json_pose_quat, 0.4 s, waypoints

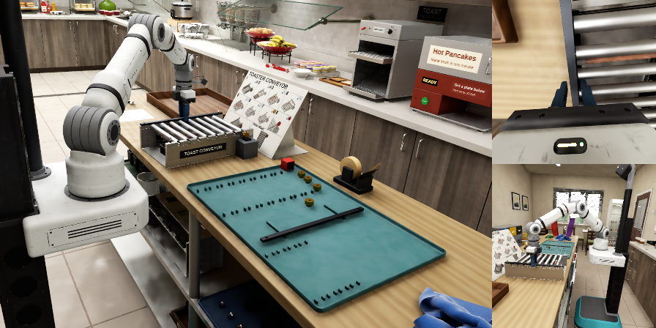R 527 503 108, 0 0 -100, 8 -100 0, 25. Base. Camera -152 -1054 635, 50 77 -39, 85 -52 6
{"arm": {"position": [0.527, 0.503, 0.108], "rotation": [0.001, -0.999, -0.041, 0.000], "gripper": 0.025}, "base": [0.000, 0.000, 0.000]}

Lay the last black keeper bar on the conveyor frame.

{"arm": {"position": [0.525, 0.490, 0.138], "rotation": [0.000, -0.999, -0.041, 0.000]}}
